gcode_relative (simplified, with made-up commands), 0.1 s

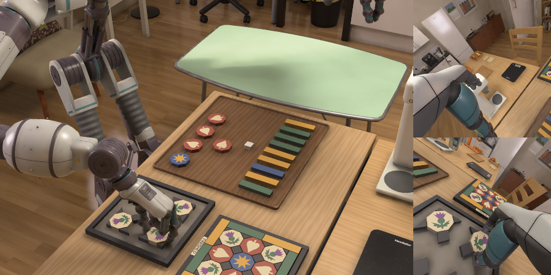R 685 -300 37, 0 1 -100, 93 36 0, 34, tips 22 20 153, 21 94 155, 9 55 79. L 740 325 499, 0 0 -100, -100 0 0, 119, tips 22 14 152, 30 -130 154, 6 -130 154. Camera 1594 -889 1135, -62 52 -59, 65 76 -1

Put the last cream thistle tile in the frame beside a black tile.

T1 G91 G1 X0.0 Y-0.1 Z-1.6 A0.0 B0.0 C0.0 S18.9
